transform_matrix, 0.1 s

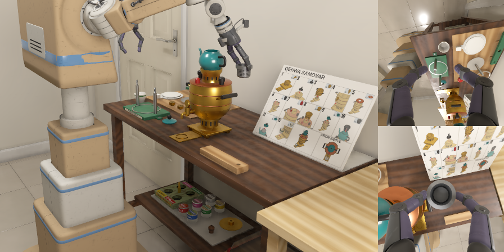R 481 -391 1080, 49 -12 -87, -25 -97 0, 53, tips 0 -35 146, 0 35 146. L 427 339 1030, -2 -25 -97, 99 -12 1, 56, tips 0 37 146, 0 -36 147. Base. Camera -539 -1492 1392, 55 76 -34, 82 -58 1
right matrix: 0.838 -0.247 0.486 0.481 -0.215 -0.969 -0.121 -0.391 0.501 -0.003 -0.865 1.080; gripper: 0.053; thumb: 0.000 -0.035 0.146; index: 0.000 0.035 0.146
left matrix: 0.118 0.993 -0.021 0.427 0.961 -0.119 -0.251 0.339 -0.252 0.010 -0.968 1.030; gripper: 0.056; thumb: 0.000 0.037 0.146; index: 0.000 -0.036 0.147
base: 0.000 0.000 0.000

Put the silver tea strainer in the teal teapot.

right matrix: 0.855 -0.153 0.495 0.486 -0.134 -0.988 -0.074 -0.357 0.500 -0.003 -0.866 1.123; gripper: 0.038; thumb: 0.000 -0.013 0.140; index: 0.000 0.004 0.137
left matrix: 0.118 0.993 -0.021 0.428 0.960 -0.119 -0.252 0.339 -0.252 0.010 -0.968 1.030; index: 0.000 -0.035 0.147
